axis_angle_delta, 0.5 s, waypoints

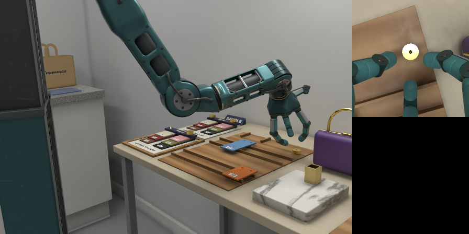R 615 44 862, 34 3 -94, -40 -90 -17, 38, tips 0 -28 153, 23 13 152, -24 14 153. Base. Camera 4 -830 1193, 26 93 -24, 96 -28 -4

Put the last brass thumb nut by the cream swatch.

position: 1.7 0.2 -1.8; rotation: -0.08 1.00 0.00 16.9; gripper: 3.7; thumb: 0.0 0.0 0.0; index: 0.0 0.0 0.0; middle: 0.0 0.0 0.0
base: 0.0 0.0 0.0
